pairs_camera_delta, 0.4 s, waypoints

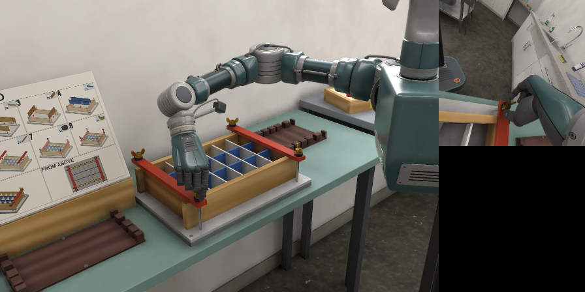R -48 107 1047, 2 90 43, 32 40 -86, 14, tips 15 26 124, 15 67 126, 7 44 75, -10 40 66, -22 39 60. Base. Camera 660, -3 -90 -43

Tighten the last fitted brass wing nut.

position x=+0 y=+0 z=+0 rotation rx=+0.1 ry=+4.5 rz=+2.1 grip=-6 thumb thumb_x=+0 thumb_y=+5 thumb_z=+0 index index_x=+0 index_y=-6 index_z=-2 middle middle_x=+0 middle_y=+0 middle_z=-1 ring ring_x=+0 ring_y=+0 ring_z=-1 little little_x=+1 little_y=+0 little_z=+0 | base forward=+0 left=+0 turn_left=+0.0
